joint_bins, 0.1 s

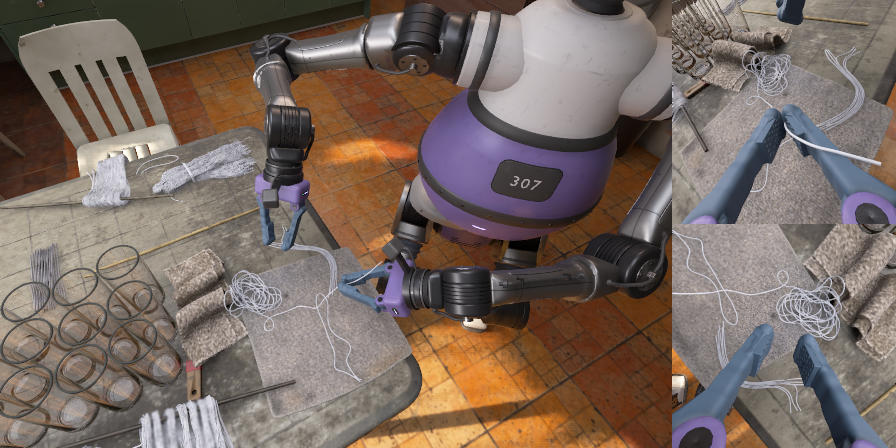R joints -26 68 27 131 -118 77 37, 397 -430 146, 47 1 -88, -11 -99 -7, 22. L joints 47 -12 -60 68 71 -51 138, 440 -283 120, -5 -87 -48, -100 6 0, 0. Torso joints 143. Camera 757 -228 725, -59 -15 -80, -27 96 2

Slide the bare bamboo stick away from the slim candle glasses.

124 124 135 121 130 136 127 56 127 132 125 142 121 126 141 0 128
